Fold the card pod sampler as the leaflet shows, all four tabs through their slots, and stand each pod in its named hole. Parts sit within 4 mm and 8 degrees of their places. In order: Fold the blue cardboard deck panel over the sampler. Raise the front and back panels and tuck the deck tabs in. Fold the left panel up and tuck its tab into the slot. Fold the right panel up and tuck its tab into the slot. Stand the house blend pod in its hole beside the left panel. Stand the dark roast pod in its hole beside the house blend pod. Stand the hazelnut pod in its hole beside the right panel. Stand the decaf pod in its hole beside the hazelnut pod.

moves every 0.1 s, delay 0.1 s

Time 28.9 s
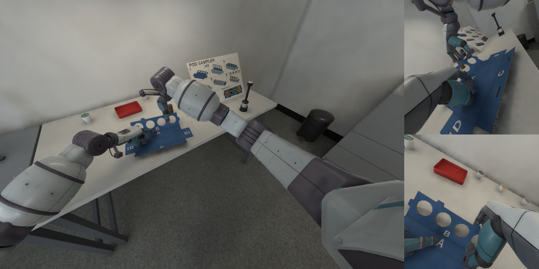C546 R447622402509597478463523590026t524525633i525589634m508555593e549595338 L423637366512596525461528412000t544405617i541363649m507450580e366608225 E477545

R494492516i500502501 L501505501i499512504
R497483507e497488506 L501504501
R500476499501500501500m500501500e503489505 L501503501i499511503e499495507
R501472499499502507500 L501503501
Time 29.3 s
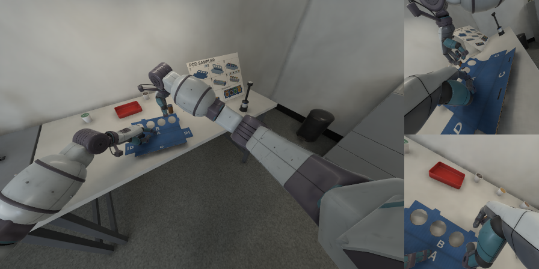C546 R445617406509597479463523590027t524525633i525591635m509554593e548590340 L423636367511596525461527412000t544405617i541365650m507450580e366607226 E477545

R499473503497503512500 L501503501
R499484504497502509500 Li499508502
L500504500i499507502
Li499506502
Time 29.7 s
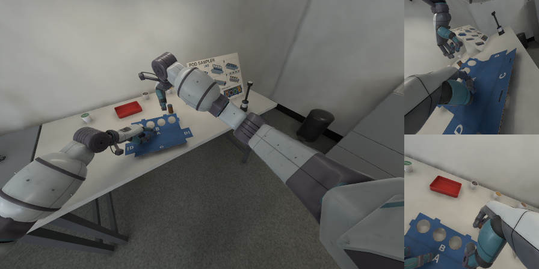C546 R444608407496597476463521590027t524525633i525591635m509555593e549590340 L423636367511597524461526412000t544405617i540367651m507450580e366607227 E477545

hold
Li499505502
hold
Li499505502
R500502501 Li499504501
hold
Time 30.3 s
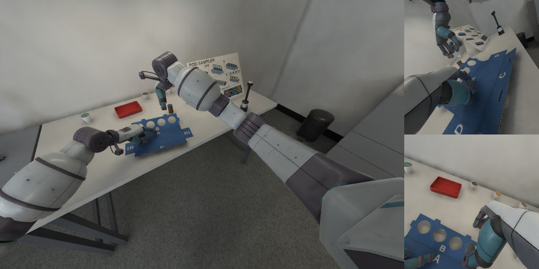C546 R444608407497597476463521590027t524525633i525591635m509555593e549590340 L424636367511597524461526412000t544405617i540366650m507450580e366606227 E477545

Li499504501
L500503500i499503501
hold
Rt500499501i499502502
Rt500494510i497509512
Rt501480518i496523518
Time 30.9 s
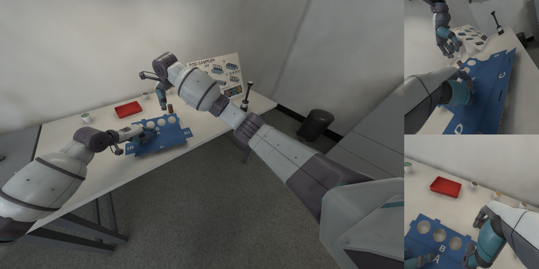C546 R444609407497597476463521590029t524524634i524592636m509555593e549590340 L424636367511597523461526412000t544405617i540365650m507450580e366606227 E477545

Rt500470518i498530515 Li500503501
Rt500469509i500524506 Li500502501
Rt498481501
Rt497493499i500506499
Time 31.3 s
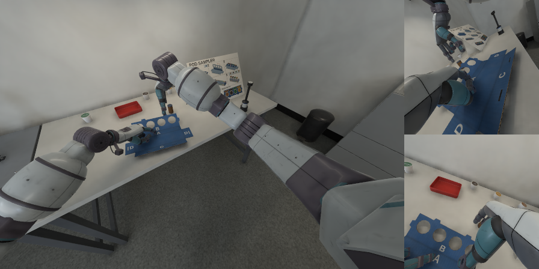C546 R444609407497597476463521590078t524491653i522625654m509555593e549590340 L424636367511597523461526412000t544405617i540365650m507450580e366606227 E477545

Rt497497499
Li499502501
hold
hold
